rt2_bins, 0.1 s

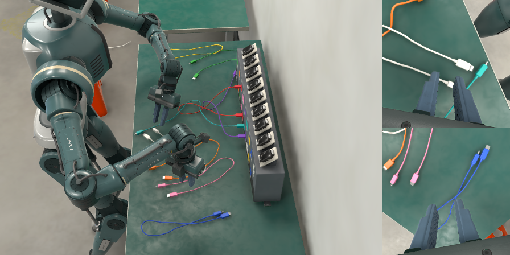R 405 -371 177, 4 6 -100, 83 -56 0, 24. L 306 -6 71, -26 -39 -89, -83 55 0, 21. Base. Camera 422 -1351 1427, 0 69 -72, 100 -3 -2

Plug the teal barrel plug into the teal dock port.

0 128 128 128 128 128 128 200 120 129 128 129 128 113 207 128 128 128
